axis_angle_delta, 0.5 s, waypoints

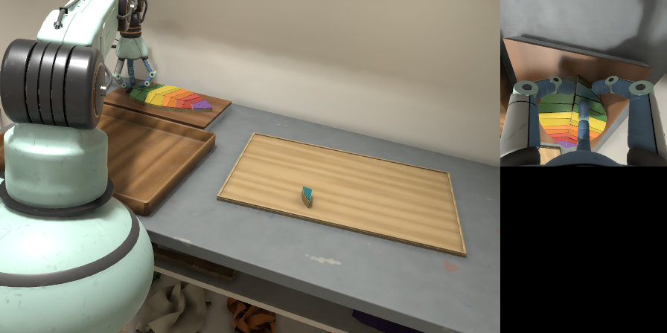R 613 286 41, -5 -7 -100, 95 -32 -2, 28, tips 0 -22 132, 19 11 133, -19 11 133. Base. Camera -535 -459 600, 82 25 -51, 35 -93 10

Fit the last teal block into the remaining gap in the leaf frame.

position: -2.1 -4.9 3.6; rotation: 0.20 -0.20 -0.96 2.1; gripper: 4.1; thumb: 0.0 -0.7 0.1; index: 0.6 0.3 0.0; middle: -0.6 0.3 0.0
base: 0.0 0.0 0.0
